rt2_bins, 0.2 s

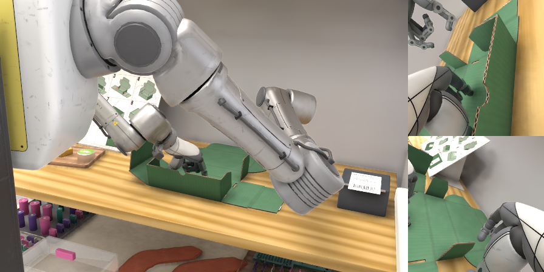R 652 -384 92, 19 13 -97, 79 56 23, 30, tips 14 18 123, 17 83 124, 7 47 80, -11 43 71. L 583 -194 13, 26 12 -96, -48 88 -2, 74, tips 9 11 133, 16 -112 134, 7 -47 80, -11 -43 71. Base. Camera -566 -444 540, 93 16 -31, 18 -98 3

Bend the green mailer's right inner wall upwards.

0 103 108 120 129 129 118 180 128 128 128 128 128 128 128 128 128 128 128 128 128 128 128 128 128 128 109 128 128 128 128 128 128 128 128 128 128 128 128 128 128 128
